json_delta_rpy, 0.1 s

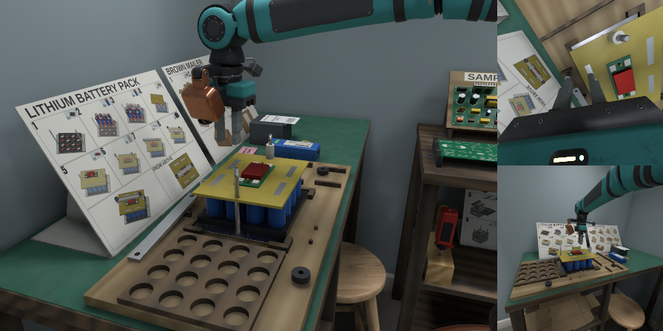R 687 14 954, 0 0 -100, -100 9 0, 29. Camera 289 711 1217, 42 -83 -38, -90 -45 -1

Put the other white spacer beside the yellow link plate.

{"arm": {"position": {"x": 12.9, "y": 7.7, "z": -14.3}, "rotation": {"roll": 0.4, "pitch": 0.0, "yaw": 3.5}}}
